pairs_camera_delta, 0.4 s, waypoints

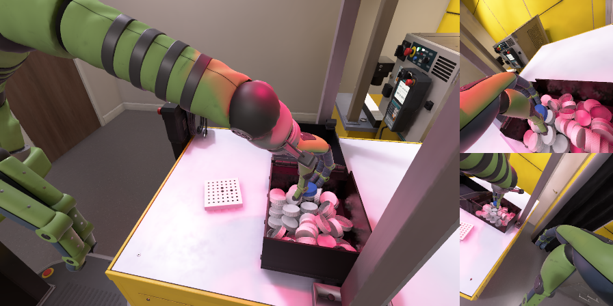R -206 83 221, 3 80 59, 98 10 -19, 118, tips 15 -28 141, 23 110 144, 6 110 144. L 163 75 481, 15 78 61, -83 44 -35, 42, tips 15 -13 146, 23 -69 143, 6 -70 144. Camera 468, -4 -81 -59

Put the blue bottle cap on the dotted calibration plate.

R: position x=+0 y=+0 z=+0 rotation rx=-0.1 ry=+0.0 rz=-0.1 | L: position x=-72 y=-59 z=+0 rotation rx=-0.3 ry=-1.8 rz=+2.4 grip=-4 thumb thumb_x=+0 thumb_y=-1 thumb_z=+0 index index_x=+0 index_y=+2 index_z=+0 middle middle_x=+0 middle_y=+1 middle_z=+0
